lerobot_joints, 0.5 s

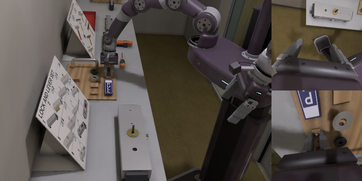R joints 54 66 27 58 0 29 61, 338 -568 32, 1 -1 -100, 91 -43 1, 23. L joints 28 1 6 130 30 44 99, 345 253 381, 22 -28 -94, -52 -84 13, 94. Torso joints 876. Base. Camera 971 681 879, -46 -69 -56, -86 50 8
{"right_j1.pos": 53.7, "right_j2.pos": 65.7, "right_j3.pos": 26.9, "right_j4.pos": 57.6, "right_j5.pos": 0.1, "right_j6.pos": 29.3, "right_j7.pos": 61.4, "right_grip.pos": 24, "left_j1.pos": 28.4, "left_j2.pos": 1.0, "left_j3.pos": 5.6, "left_j4.pos": 129.7, "left_j5.pos": 30.2, "left_j6.pos": 44.1, "left_j7.pos": 99.0, "left_grip.pos": 100, "t1.pos": 876.3, "forward.pos": 0.0, "left.pos": 0.0, "turn_left.pos": 0.0}

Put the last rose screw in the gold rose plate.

{"right_j1.pos": 53.8, "right_j2.pos": 65.9, "right_j3.pos": 26.7, "right_j4.pos": 57.3, "right_j5.pos": 0.0, "right_j6.pos": 29.5, "right_j7.pos": 61.4, "right_grip.pos": 0, "left_j1.pos": 28.4, "left_j2.pos": 1.0, "left_j3.pos": 5.6, "left_j4.pos": 129.7, "left_j5.pos": 30.1, "left_j6.pos": 44.1, "left_j7.pos": 99.0, "left_grip.pos": 100, "t1.pos": 876.3, "forward.pos": 0.0, "left.pos": 0.0, "turn_left.pos": 0.0}
